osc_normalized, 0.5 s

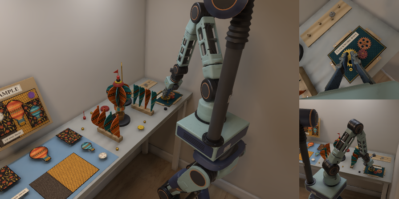R 485 -157 44, 48 -12 -87, -26 -97 -1, 13. Base. Camera -421 797 794, 64 -57 -52, -65 -76 3

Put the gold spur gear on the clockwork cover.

[0.000, 0.001, -0.057, 0.000, 0.000, 0.000, 0.99, 0.000, 0.000, 0.000]
